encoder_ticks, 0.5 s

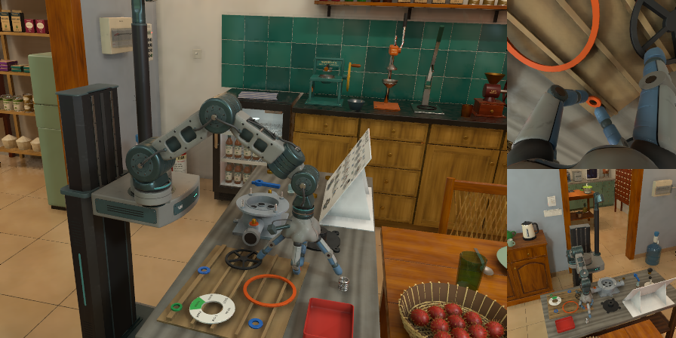R joints 56 -60 46 85 1 49 -88, 604 -112 26, -1 -1 -100, -2 100 -1, 23, tips 0 -21 157, 114 0 146, 0 21 157, -113 0 147. Torso joints 582. Base. Camera 816 -1187 705, -30 89 -34, 94 33 3
2690,1365,2575,3012,2054,2608,1045,23,0,-21,157,114,0,146,0,21,157,-113,0,147,582,0,0,2048

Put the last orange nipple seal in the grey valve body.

2691,1363,2604,2959,2055,2633,1045,8,0,-19,156,112,0,147,0,17,155,-112,0,147,582,0,0,2048
